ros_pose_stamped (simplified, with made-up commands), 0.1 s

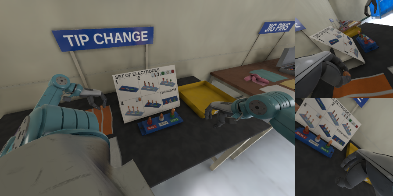R 546 137 157, 0 0 -100, 50 87 0, 35, tips 15 22 124, 21 71 125, 4 72 125. L 181 584 120, 10 -20 -98, -100 -2 -10, 11, tips 15 -32 124, 21 -59 125, 4 -58 124. Base. Head 53 39. Camera 123 68 544, 47 62 -63, 80 -61 0
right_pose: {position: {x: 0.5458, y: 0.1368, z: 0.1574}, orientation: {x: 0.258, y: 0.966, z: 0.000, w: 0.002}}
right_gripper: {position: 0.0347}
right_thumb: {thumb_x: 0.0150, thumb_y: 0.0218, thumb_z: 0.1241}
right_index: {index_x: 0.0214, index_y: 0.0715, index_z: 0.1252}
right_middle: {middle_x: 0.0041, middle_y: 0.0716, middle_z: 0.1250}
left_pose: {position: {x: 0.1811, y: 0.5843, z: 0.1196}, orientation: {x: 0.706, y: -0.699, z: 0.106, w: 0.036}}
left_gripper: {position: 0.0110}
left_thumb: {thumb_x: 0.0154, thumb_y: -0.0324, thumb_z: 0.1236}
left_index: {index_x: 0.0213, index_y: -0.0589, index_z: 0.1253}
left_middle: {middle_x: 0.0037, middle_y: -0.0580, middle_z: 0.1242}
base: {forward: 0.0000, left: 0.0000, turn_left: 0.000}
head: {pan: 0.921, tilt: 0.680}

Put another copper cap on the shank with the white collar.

right_pose: {position: {x: 0.5459, y: 0.1368, z: 0.1572}, orientation: {x: 0.258, y: 0.966, z: 0.000, w: 0.002}}
right_gripper: {position: 0.0349}
right_thumb: {thumb_x: 0.0152, thumb_y: 0.0216, thumb_z: 0.1241}
right_middle: {middle_x: 0.0042, middle_y: 0.0717, middle_z: 0.1250}
left_pose: {position: {x: 0.1779, y: 0.5434, z: 0.1260}, orientation: {x: 0.691, y: -0.714, z: 0.109, w: 0.037}}
left_gripper: {position: 0.0000}
left_thumb: {thumb_x: 0.0173, thumb_y: -0.0446, thumb_z: 0.1201}
left_index: {index_x: 0.0203, index_y: -0.0498, index_z: 0.1220}
left_middle: {middle_x: 0.0040, middle_y: -0.0551, middle_z: 0.1229}
head: {pan: 0.919, tilt: 0.680}
